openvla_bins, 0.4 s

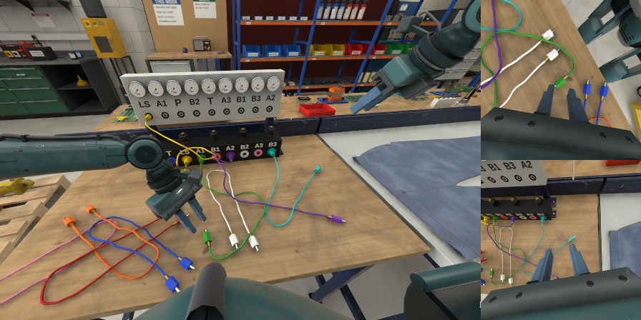R 305 -134 400, -20 35 92, 92 -26 30, 32. L -111 157 405, 37 84 40, -52 55 -66, 26. Base. Camera 450, 0 -77 -63

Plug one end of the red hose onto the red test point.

128 128 128 128 128 128 75 108 114 139 123 65 54 60 128 128 128
